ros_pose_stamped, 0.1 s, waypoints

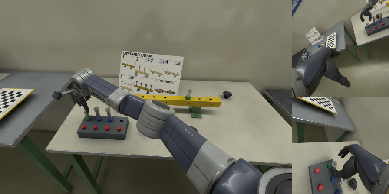R 694 124 145, 0 0 -100, 91 42 0, 52, tips 15 13 124, 23 80 125, 7 80 126, -10 40 66, -21 39 59. L 327 454 351, 0 0 -100, -100 0 0, 96, tips 15 12 123, 21 -106 124, 4 -106 125, -13 -107 122, -28 -104 102. Base. Head -17 39. Camera 115 -22 625, 74 -23 -63, -29 -96 0
right_pose: {position: {x: 0.6943, y: 0.1244, z: 0.1451}, orientation: {x: -0.541, y: -0.841, z: 0.002, w: 0.000}}
right_gripper: {position: 0.0518}
right_thumb: {thumb_x: 0.0146, thumb_y: 0.0132, thumb_z: 0.1245}
right_index: {index_x: 0.0234, index_y: 0.0798, index_z: 0.1251}
right_middle: {middle_x: 0.0066, middle_y: 0.0802, middle_z: 0.1257}
right_ring: {ring_x: -0.0096, ring_y: 0.0404, ring_z: 0.0657}
right_little: {little_x: -0.0211, little_y: 0.0391, little_z: 0.0592}
left_pose: {position: {x: 0.3267, y: 0.4541, z: 0.3506}, orientation: {x: 0.707, y: -0.707, z: 0.000, w: 0.002}}
left_gripper: {position: 0.0960}
left_thumb: {thumb_x: 0.0150, thumb_y: 0.0121, thumb_z: 0.1231}
left_index: {index_x: 0.0211, index_y: -0.1057, index_z: 0.1242}
left_middle: {middle_x: 0.0040, middle_y: -0.1062, middle_z: 0.1253}
left_ring: {ring_x: -0.0125, ring_y: -0.1069, ring_z: 0.1215}
left_little: {little_x: -0.0281, little_y: -0.1044, little_z: 0.1022}
base: {forward: 0.0000, left: 0.0000, turn_left: 0.000}
head: {pan: -0.295, tilt: 0.682}

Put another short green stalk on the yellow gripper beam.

right_pose: {position: {x: 0.6949, y: 0.1241, z: 0.1459}, orientation: {x: -0.542, y: -0.840, z: 0.002, w: 0.000}}
right_gripper: {position: 0.0516}
right_thumb: {thumb_x: 0.0147, thumb_y: 0.0127, thumb_z: 0.1242}
right_ring: {ring_x: -0.0097, ring_y: 0.0405, ring_z: 0.0658}
right_little: {little_x: -0.0212, little_y: 0.0394, little_z: 0.0588}
left_pose: {position: {x: 0.3270, y: 0.4539, z: 0.3505}, orientation: {x: 0.707, y: -0.707, z: 0.000, w: 0.001}}
base: {forward: 0.0003, left: 0.0006, turn_left: 0.001}
head: {pan: -0.293, tilt: 0.682}
